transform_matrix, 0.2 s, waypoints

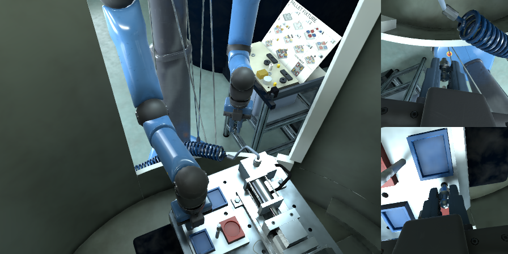R 604 -231 438, 2 0 -100, -2 -100 0, 16. L 329 71 396, 7 -4 -100, -59 -81 -1, 16. Base. Camera 894 -363 1252, -58 26 -78, 41 91 0
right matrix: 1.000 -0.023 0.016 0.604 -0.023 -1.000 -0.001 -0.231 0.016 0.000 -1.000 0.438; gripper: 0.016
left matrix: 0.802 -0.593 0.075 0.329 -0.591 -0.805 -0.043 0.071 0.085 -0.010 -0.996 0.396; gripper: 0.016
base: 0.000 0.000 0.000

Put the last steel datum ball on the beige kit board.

right matrix: 0.954 0.230 0.193 0.538 0.235 -0.972 -0.004 -0.216 0.187 0.049 -0.981 0.460; gripper: 0.008
left matrix: 0.802 -0.593 0.075 0.329 -0.591 -0.805 -0.043 0.071 0.086 -0.010 -0.996 0.396; gripper: 0.008
